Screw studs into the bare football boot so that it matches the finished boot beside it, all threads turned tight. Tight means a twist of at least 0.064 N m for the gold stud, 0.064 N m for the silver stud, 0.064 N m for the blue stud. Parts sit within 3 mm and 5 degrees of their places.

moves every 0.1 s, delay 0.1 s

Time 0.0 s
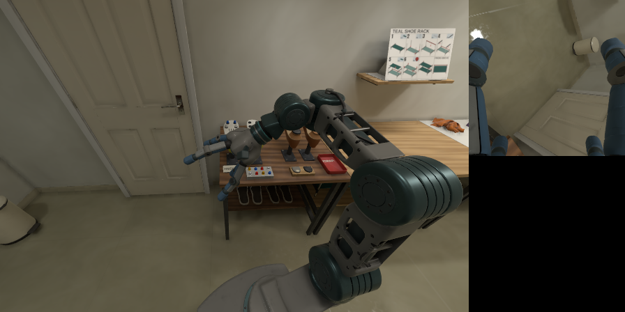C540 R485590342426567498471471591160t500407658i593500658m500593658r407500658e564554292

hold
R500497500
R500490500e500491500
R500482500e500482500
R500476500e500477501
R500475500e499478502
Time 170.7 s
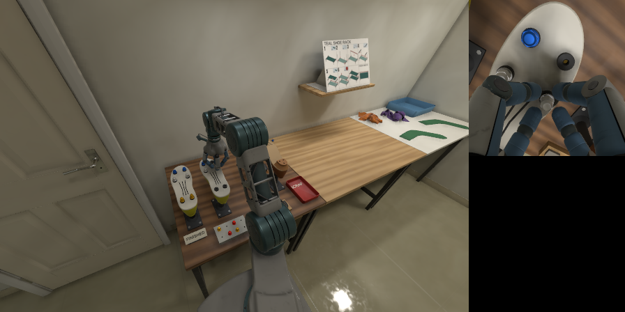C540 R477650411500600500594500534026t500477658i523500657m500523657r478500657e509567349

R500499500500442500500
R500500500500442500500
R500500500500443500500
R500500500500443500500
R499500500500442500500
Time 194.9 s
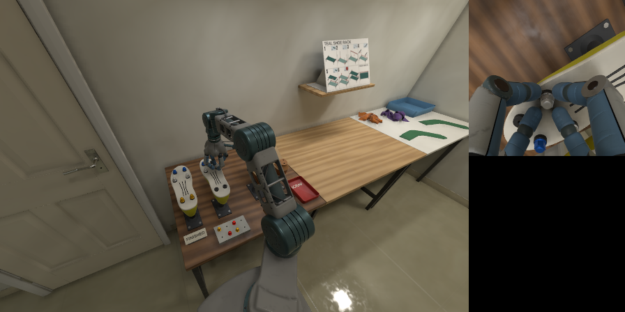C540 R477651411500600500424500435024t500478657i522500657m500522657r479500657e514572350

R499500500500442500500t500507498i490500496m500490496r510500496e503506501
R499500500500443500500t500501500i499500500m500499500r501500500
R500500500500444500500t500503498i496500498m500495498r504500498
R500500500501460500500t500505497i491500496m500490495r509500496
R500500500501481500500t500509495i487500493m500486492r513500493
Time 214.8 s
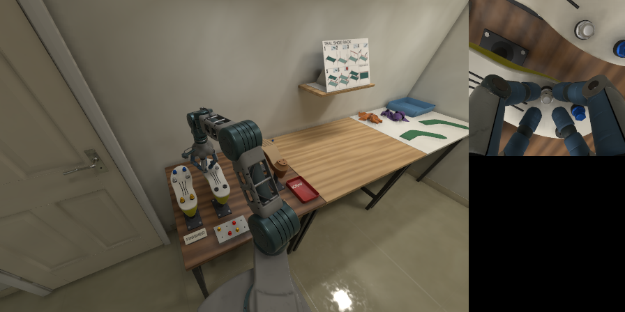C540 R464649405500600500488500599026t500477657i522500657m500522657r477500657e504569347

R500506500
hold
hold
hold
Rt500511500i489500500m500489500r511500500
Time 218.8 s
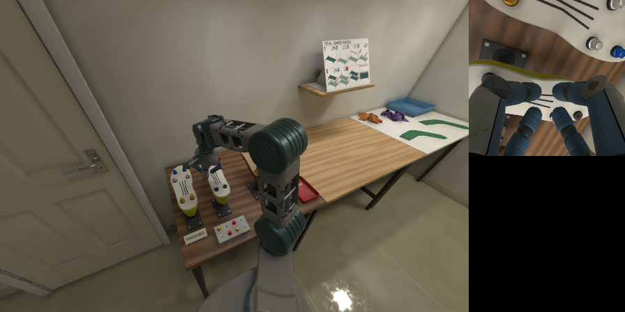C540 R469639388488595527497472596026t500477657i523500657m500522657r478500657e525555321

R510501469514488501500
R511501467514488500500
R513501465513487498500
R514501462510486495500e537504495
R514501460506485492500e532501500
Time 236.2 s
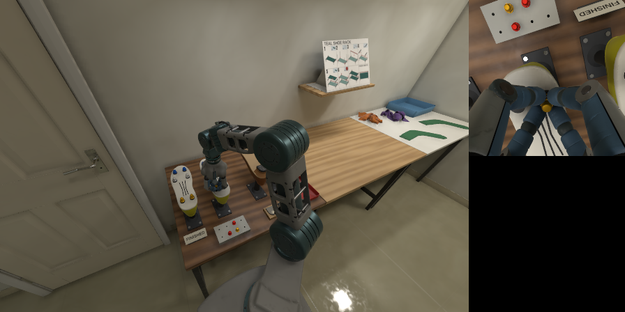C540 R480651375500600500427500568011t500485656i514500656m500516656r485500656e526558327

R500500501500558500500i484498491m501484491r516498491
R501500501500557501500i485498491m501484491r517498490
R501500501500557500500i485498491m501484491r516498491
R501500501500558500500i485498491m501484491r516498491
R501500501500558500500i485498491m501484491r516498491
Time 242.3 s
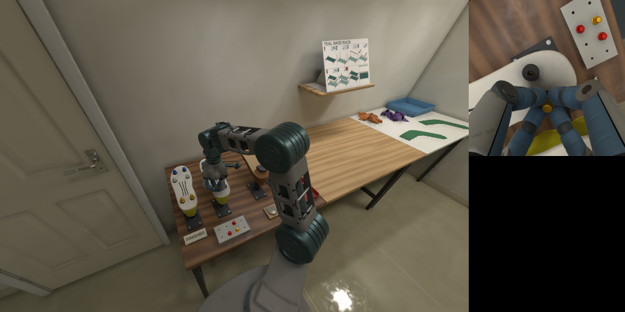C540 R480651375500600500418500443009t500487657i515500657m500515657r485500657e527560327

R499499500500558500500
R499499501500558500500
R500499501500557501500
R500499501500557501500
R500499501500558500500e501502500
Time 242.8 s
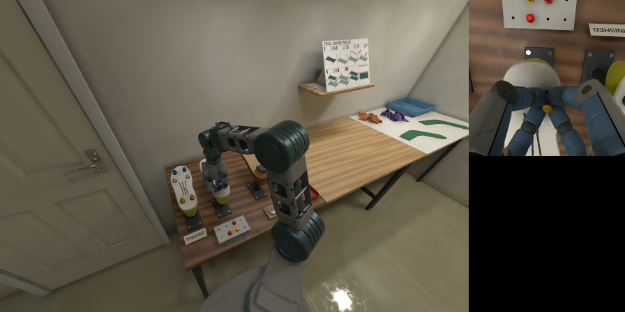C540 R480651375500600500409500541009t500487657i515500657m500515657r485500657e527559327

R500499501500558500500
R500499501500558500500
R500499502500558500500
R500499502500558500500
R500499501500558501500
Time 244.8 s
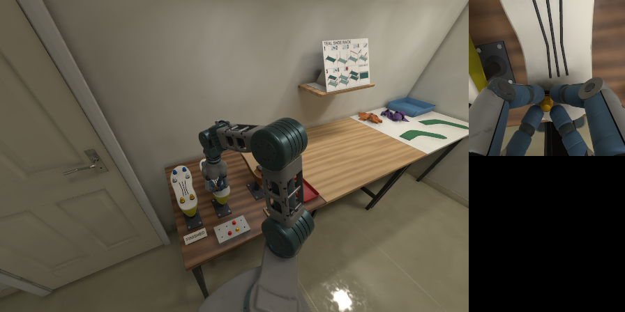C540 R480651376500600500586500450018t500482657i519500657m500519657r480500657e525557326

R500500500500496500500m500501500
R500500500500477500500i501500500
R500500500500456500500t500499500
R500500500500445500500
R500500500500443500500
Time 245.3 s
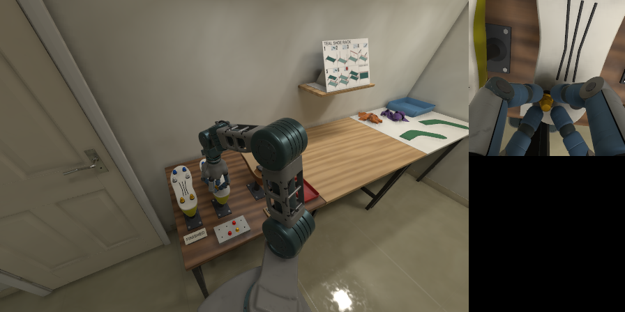C540 R480651375500600500599500489021t500480657i520500657m500520657r480500657e525557327

R500500500500442500500
R500500500500442500500i501500500
R500500500501442500500e504504501
R500500500501442500500
R500500500500443500500
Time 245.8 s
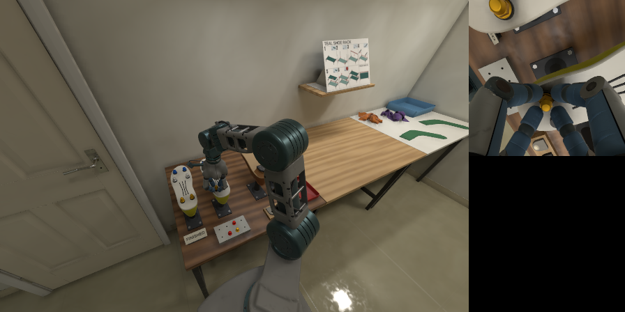C540 R480651375500600500560500580021t500480657i520500657m500520657r480500657e526558327

R499500500500443500500
R499500500500442500500
R501500500500442500500
R500500500500442500500
R500500500500443500500
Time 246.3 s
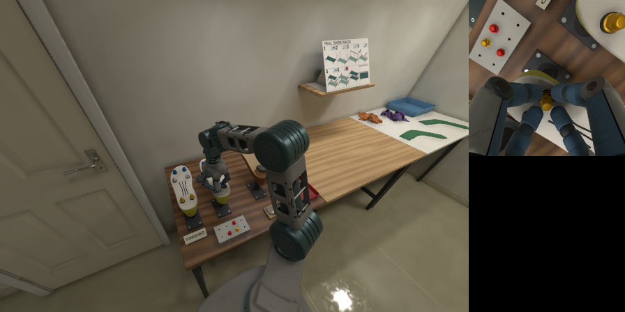C540 R480651376500600500462500592021t500480657i521500657m500520657r480500657e526558327

R500500500500443500500
R501500500500442499500
R500500500500442499500
R500500500500443500500
R500500500500443500500
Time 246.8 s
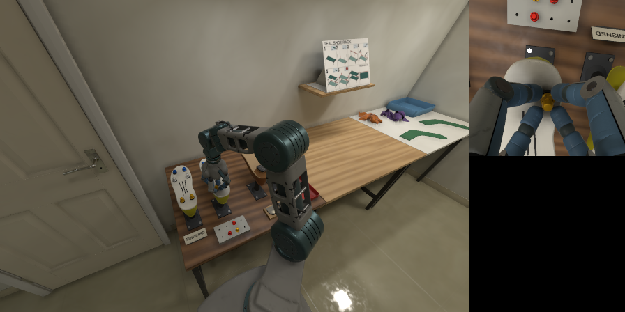C540 R480651375500600500401500514021t500480657i521500657m500520657r480500657e527559327

R500500500500442500500e503504500
R499500500501442500500
R500500500501442500500
R500499500500442500500
R500500500500443500500
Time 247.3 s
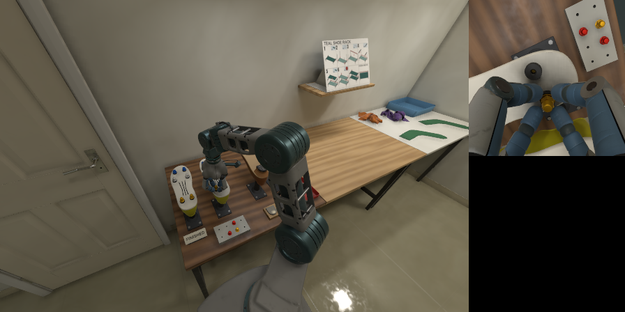C540 R480651375500600500438500422021t500480657i521500657m500520657r480500657e527560327

R500500500500443500500
R500500500500442500500
R500499500500442500500
R500500500500446500500t500504500i495500500m500497500r504500500
R500500500500465500500i491500500
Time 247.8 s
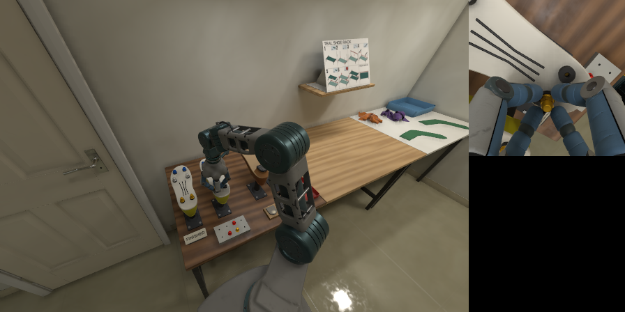C540 R480651375500600500535500406021t500480657i521500657m500520657r480500657e527560328

R500500500500484500500t500504500i496500500m500497500r504500500
R500500500500495500500t500505500i496500500m500496500r504500500
R500500500500502500500i501500500m500501500r499500500
R500500500500522500500t500503498i493500497m500495497r506500497
R501500500500544500500t500507495i486500493m500487493r513500493
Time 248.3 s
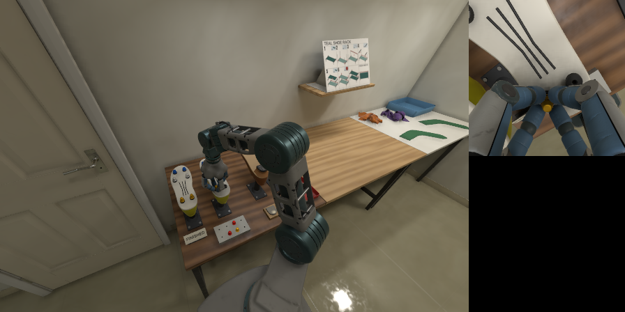C540 R479651376500600500552500415014t500485658i516500658m500518658r483500658e527560328

R501500499500555500500t500510493i481500489m500482490r518500490e502501499
R500500500500557500500m500483491
R500499500500558500500i483500490
R499499500500558500500
R499499500500558500500
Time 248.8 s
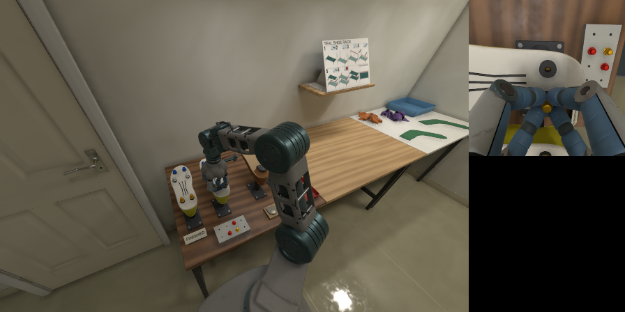C540 R480651375500600500458500409011t500486656i514500657m500516656r485500657e527560328

R499499500500558500500t500509496
R499499500500558500500
R499499501500558500500
R500499501500558500500e501501501
R500499501500558500500
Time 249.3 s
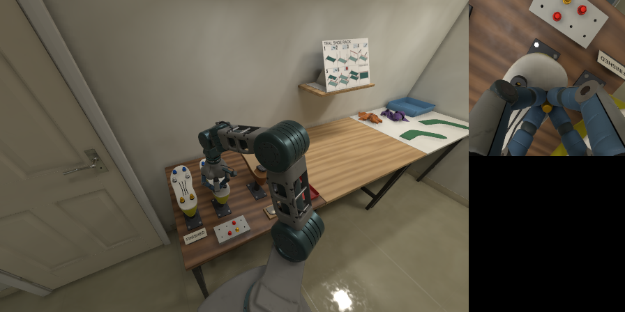C540 R480651375500600500400500491011t500486656i514500657m500516656r485500656e527559327

R500499501500558500500
R500499501500558500500
R500499501500558500500
R500499501500558500500
R500499502500558500500
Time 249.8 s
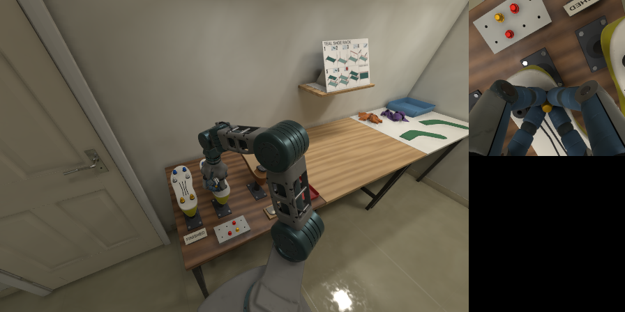C540 R480651375500600500441500581011t500486656i514500657m500516656r485500656e526559327

R500499502500558500500
R501499501500558500500e501501500
R501499501500558500500
R501499501501558500500
R501499501500558500500
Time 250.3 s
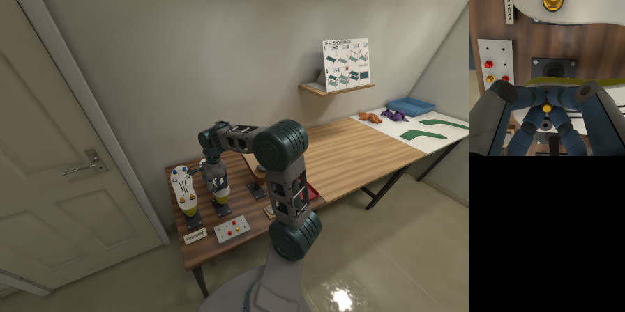C540 R479651375500600500540500592011t500486657i514500657m500516656r485500656e526558327

R501499501500558500500
R501499501500559500500
R501499501500559500500
R501499500500558500500
R501499500500558500500e501500500
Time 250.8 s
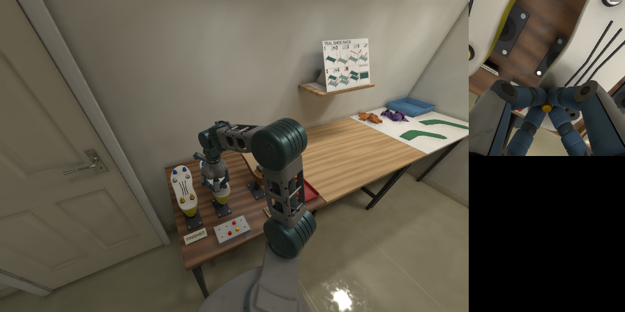C540 R480651375500600500599500512011t500486657i514500657m500516656r485500657e525557327

R501499500500554500500t500507496i487500493m500489494r513500493
R501499500500536500500t500502499i496500498m500496498r504500498
R501499500500516500500t500499500i501500500m500501500r499500500
Rt500497500i503500500m500503500r497500500
Rt500497500i503500500
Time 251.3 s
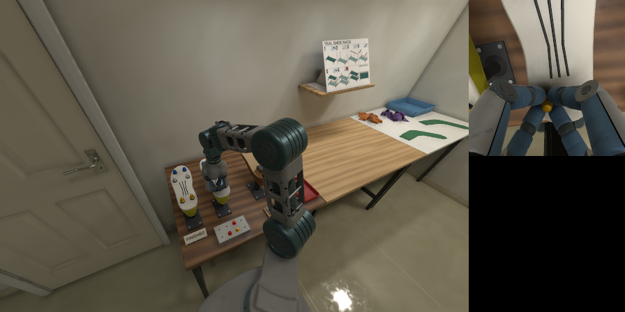C540 R480651375499600500586501450014t500484657i515500657m500517657r483500657e525557327

R500500500
Rm500499500
Rt500499500i502500500m500499500
R500500500500488500500t500498500i503500500m500501500r499500500
R500500500500466500500m500502501
R500500500500449500500
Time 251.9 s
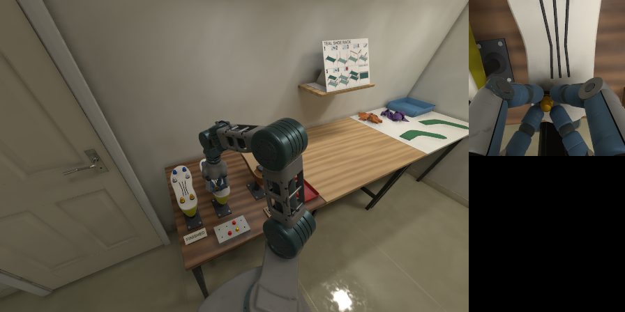C540 R480651376499600500592501461019t500481657i519500657m500519656r481500657e525557327

R500500499500443500500t500499501r499500501
R500500499500442500500
R500500500501442500500
R500500501501442500500
R500500500500442500500
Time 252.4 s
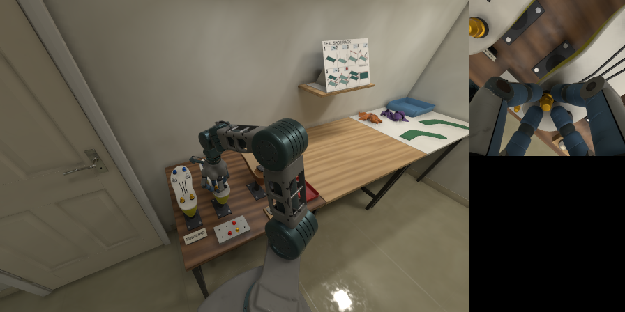C540 R480651375500600500582500558022t500479658i520500657m500520657r480500658e525558327

R500500500500443500500
R500500500500443500500e503503501
R500500500500442500500
R500500500500442500500
R499500500500442500500
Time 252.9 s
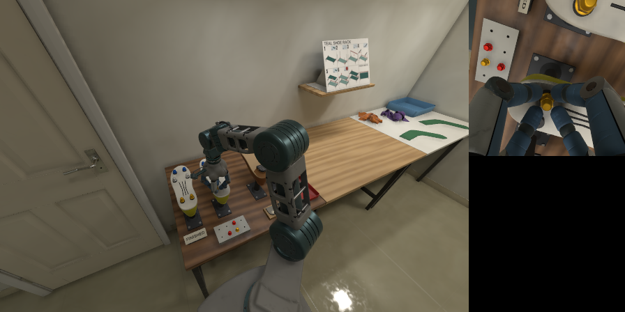C540 R480651376500600500492500600022t500479658i520500657m500520657r480500658e526559327

R500500500500443500500
R501500500500443500500
R500500500500442500500
R500500500501442500500
R500499500501442500500
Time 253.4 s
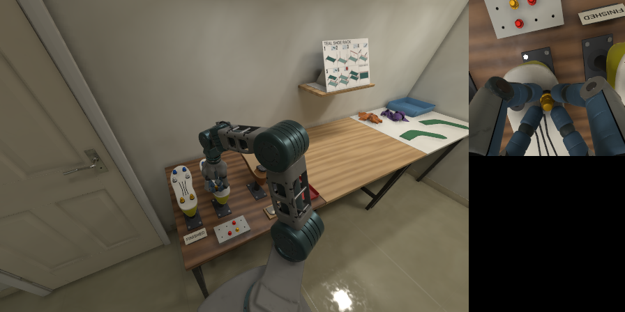C540 R480651375500600500410500544022t500479658i520500657m500520657r480500658e526559328

R500499500500443500500
R500500500500443499500e501504501
R500501500500442500500
R500500499500442500500
R499499500501442500500
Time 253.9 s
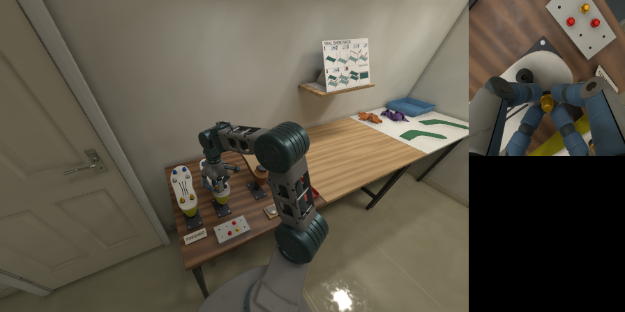C540 R480651375500600499417499445022t500479658i520500657m500520657r480500658e527560328

R499500500501443500500
R501500500500443500500
R501500500500442500500
R500500501500442500500
R500500500500443500500
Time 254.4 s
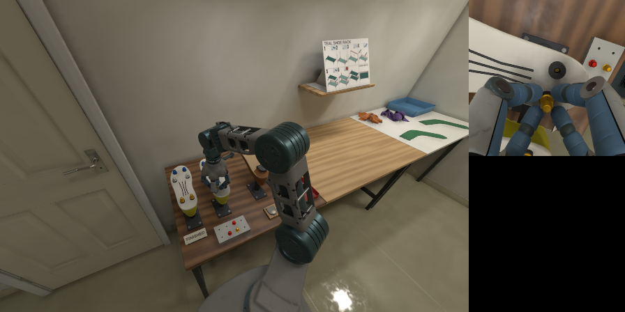C540 R480651375500600500505500400022t500479658i520500657m500520657r480500658e527560328

R500500500500454500500t500506500i496500501m500496501r506500500
R500500500500475500500
R500500500500491500500t500506500i495500500m500495500r506500500
R500500500500497500500t500505499i494500499m500494499r501500499
R500500500500511500500t500504498i495500497m500494497r507500497
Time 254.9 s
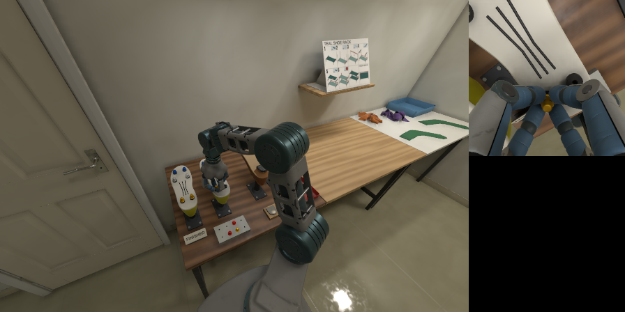C540 R480651375500600500556500417013t500485658i517500658m500517658r483500659e527560328

R500500500500534500500t500509495i487500493m500486493r516500492e502501499
R500500500500551500500t500512493i482500490m500481489r521500489
R501500500500557500500t500513492i480500488m500479487r522500487
R500499500500558500500t500514492i478500487m500477486r523500486
R500499500500558500500t500514492i477500486m500476485r524500485
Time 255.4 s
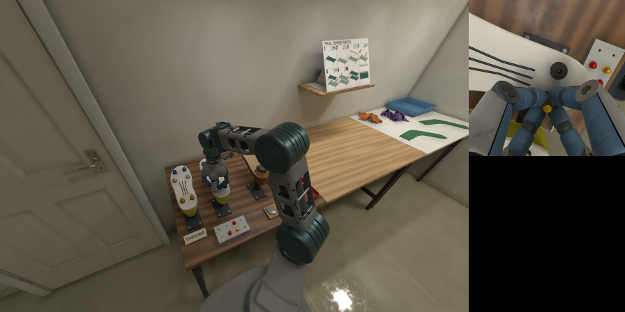C540 R480651375500600500487500401009t500487657i515500657m500515657r485500657e527560328

R500499500500558500500
R500499500500559500500
R500499500500559500500e501501500
R499499500500558500500
R500499500500558500500
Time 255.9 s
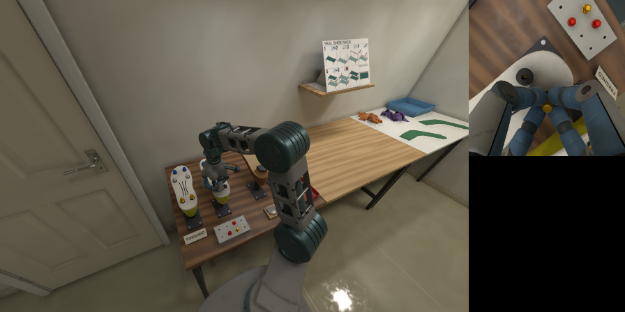C540 R480651375500600500408500461009t500487657i515500657m500515657r485500657e527560327

R499499501500558500500
R499499501500558500500
R500499501500558500500
R500499501500558500500
R500499501500558500500
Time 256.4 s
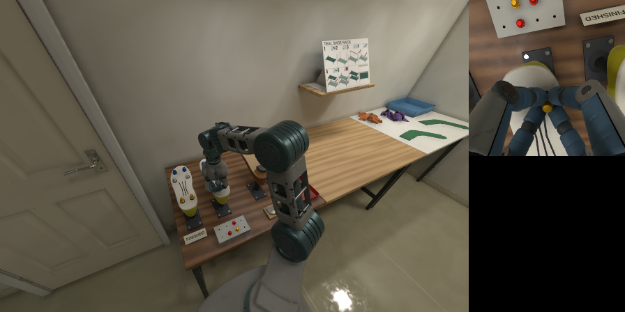C540 R480651375500600500420500560009t500487657i515500657m500515657r485500657e526559327

R500499501500554500500e501501500
R500499501500545501500
R500499501500535501500
R500499501500527500500
R500499501500521500500
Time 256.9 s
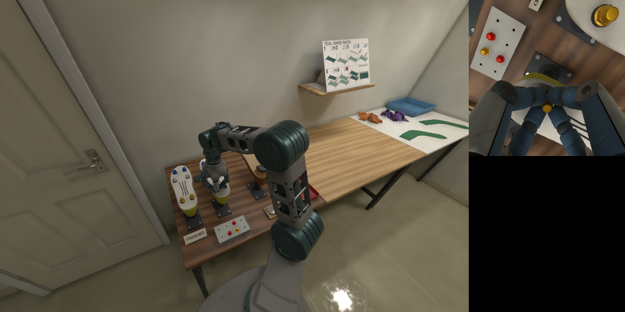C540 R480651375500600500488500599009t500486657i515500657m500515657r485500657e526559327

R500499501500517500500
R501499501500512500500i479500487
R501499501500506500500
hold
hold
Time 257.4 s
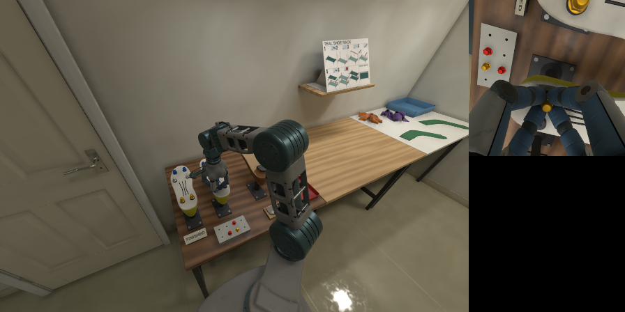C540 R480651375500600500509500600011t500485657i514500657m500515657r486500657e526559327

R500499501500500500500t500508496i489500494m500488494r512500494
R500499501500499500500t500501500i499500500m500501500r499500500
R500499501500498500500t500498500i502500500m500502500r498500500
R500497500500498500500t500496500i504500500m500504500r496500500
R500490500500497500500t500494499i507500499m500506499r493500499
R501481499501495500500t500494499i507500500m500506500r493500500
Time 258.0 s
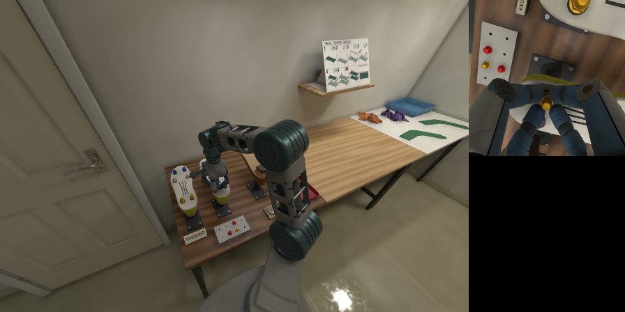C540 R480650375500600500507500600018t500481658i518500657m500518657r483500657e526558327

R504475495504491502500t500496500i504500500m500504500r495500500
R508474489508488503500t500499500
R513482484511487504500
R516492481513487504500
R517498480514488503500
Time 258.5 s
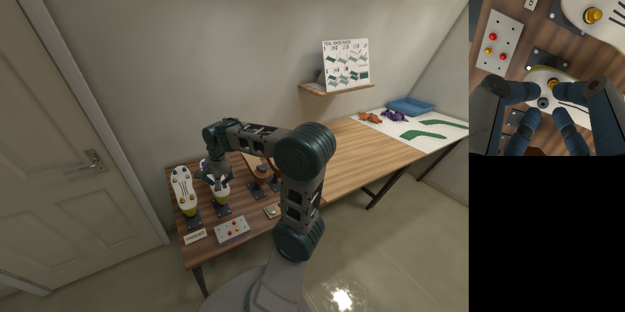C540 R483640371494599512489487599027t500477657i523500657m500523657r477500657e536555318

R516500480515488503500
R516500480515488503500
R517500479515489503500
R518500478515488502500
R519502477514487500500e539503483
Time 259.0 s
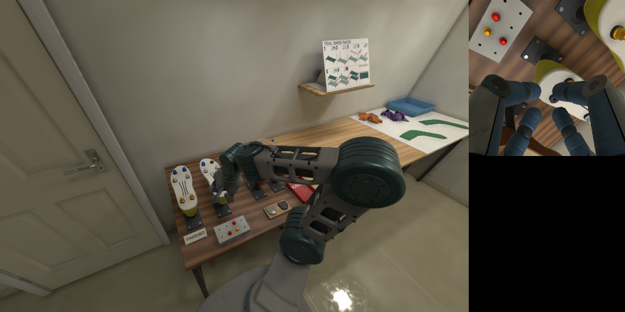C540 R492639361483592536470460587027t500477657i523500657m500523657r477500657e556554302

R520504477510486496500e530501484
R520507475507485494500e522500483
R516513478505483492500e514500484
R514519482503483491500e504498485
R510523487498484490500e492497488
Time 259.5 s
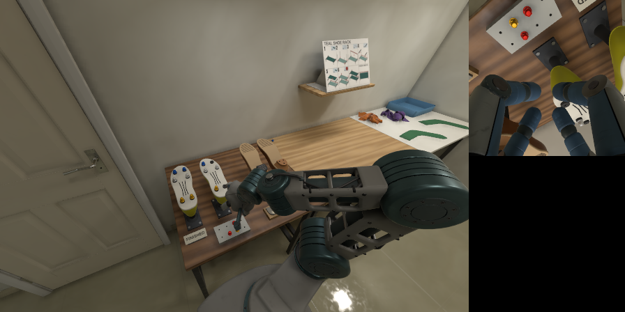C540 R501643350479586546445451568027t500477657i523500657m500523657r477500657e571555294

R506525492493486489500e481496494
R502526497490487489500e473497503
R500526500488488490500e471498513
R500525501487489491500
R500525502487489491500
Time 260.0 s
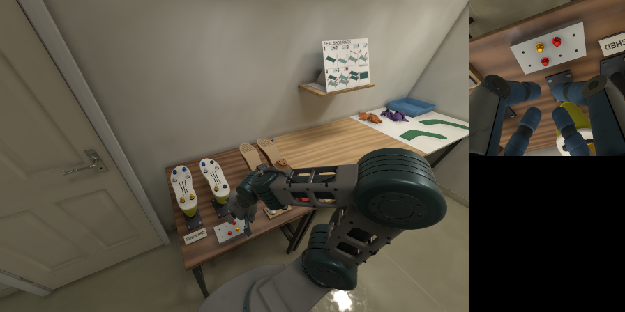C540 R504657347487595528422472557027t500477657i523500657m500523657r477500657e562553293

R499525502487489491500
R499526501486489492500
R499527501487489493500
R500527501490489495500
R500522501494490497500
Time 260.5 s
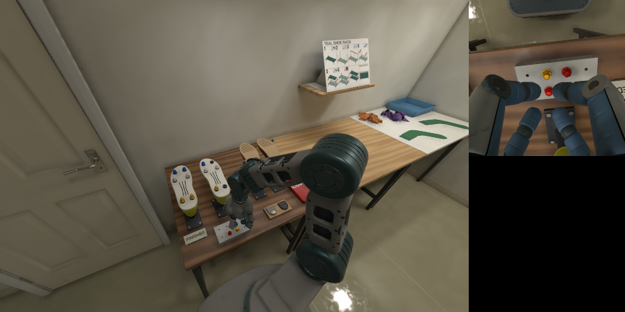C540 R504671346498600504410497543027t500477657i523500657m500523657r477500657e546556308

R500516500498492499500
R500508500
R500503500500499500500
R500500500
hold
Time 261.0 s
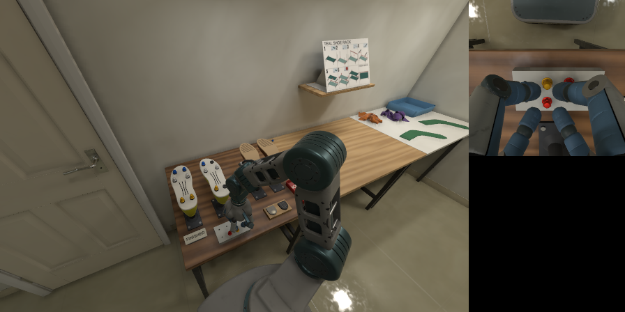C540 R504677347500600500406500534027t500477657i523500657m500523657r477500657e540558314

hold
R500507500
R500516500
R500522500
R500524500
R500522500
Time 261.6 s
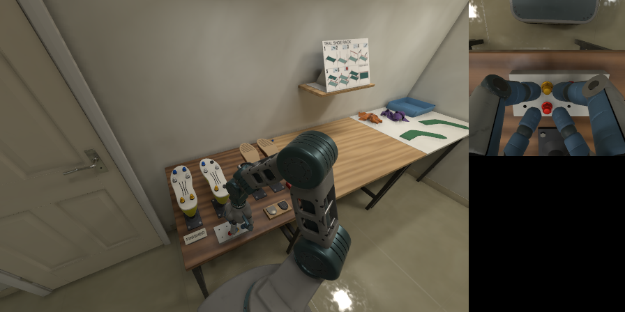C540 R504682347500600500406500535027t500477657i523500657m500523657r477500657e537560317

R500518500
R500513500
R500509500
R500504500
hold
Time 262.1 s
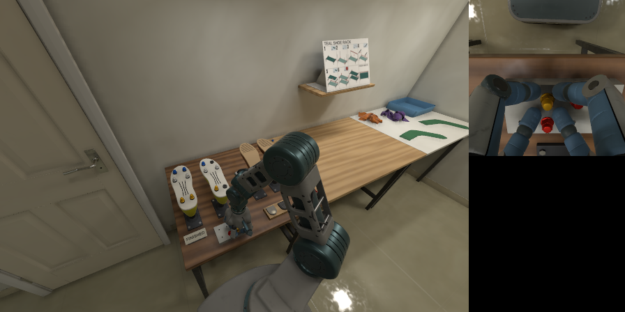C540 R504691347500600500406500535027t500477657i523500657m500523657r477500657e532563322

hold
Rt500511500i489500500m500489500r511500500
hold
Rt500504500i497500500m500497500r503500500
Rt500502498i494500497m500494497r506500497
Rt500506495i489500493m500488493r511500493
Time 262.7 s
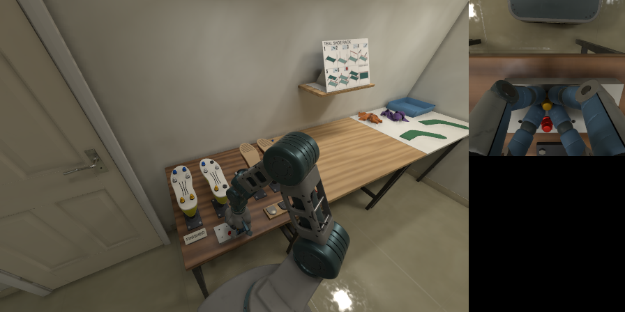C540 R504690347499600500406499535012t500485658i516500658m500516658r484500658e532563322

Rt500508495i486500492m500485492r514500492
R501500500i487500493r513500493
R501496500t500507497m500487493
R500494500
hold
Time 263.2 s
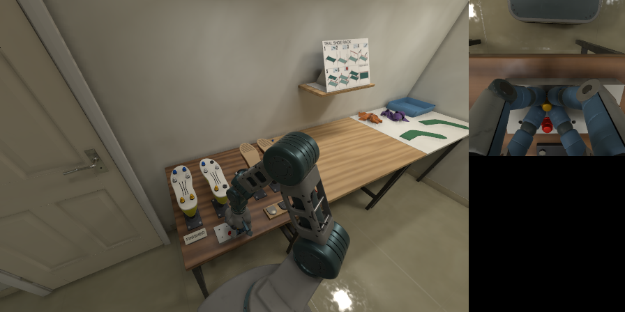C540 R504690347499600500406500535011t500485656i515500656m500515656r485500656e532563322

hold
R500500500
hold
R500498500
R500491500
R500482500501499500500
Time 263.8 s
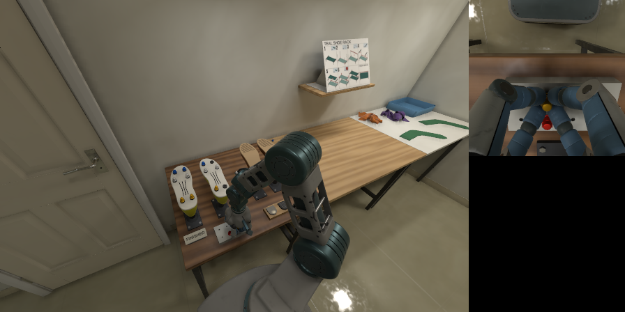C540 R504689347500600500406500535011t500485656i515500656m500515656r485500656e533563321

R500474499504494501500
R501471499508489503500
R501470498511488504500
R501471498513488504500e530491465
R500473499514488504500e529494464
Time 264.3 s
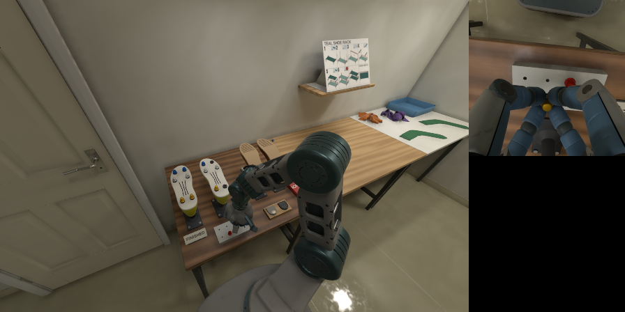C540 R504676347495599510403493523011t500485656i515500656m500515656r485500656e543556310

R500473498515488504500
R500473498515488503500
R500473499515489502500e527497472
R501472499515489501500e527498474
R501469499514488500500e526499476
